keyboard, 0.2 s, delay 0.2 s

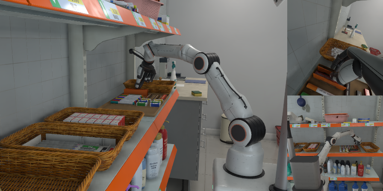R -33 289 1812, -34 94 8, 22 0 98, 11, tips 21 50 177, 34 83 178, 9 82 178, -14 57 94, -30 55 84. Base. Camera 357, 0 19 98, 100 -1 0

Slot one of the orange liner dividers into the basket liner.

> a1 f6
